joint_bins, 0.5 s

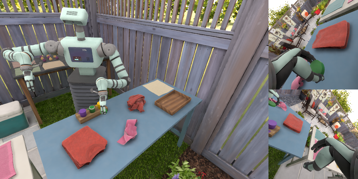R joints 42 80 -31 133 88 -82 67, 420 -239 282, 0 0 -100, 94 34 0, 44, tips 12 11 104, 18 67 105, 4 68 105. L joints 22 31 -24 116 45 -111 86, 468 219 121, 0 0 -100, -97 -24 0, 44, tips 13 -7 105, 18 -63 105, 3 -64 105. Torso joints 289. Base. Camera 1209 389 775, -85 6 -53, 4 100 4

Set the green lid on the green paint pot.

128 128 128 128 128 128 128 139 128 128 128 128 128 128 128 128 128 113 90 94 160 105 80 159 93 128 128 128 128 128 128 128 128 128 128 128 128 128
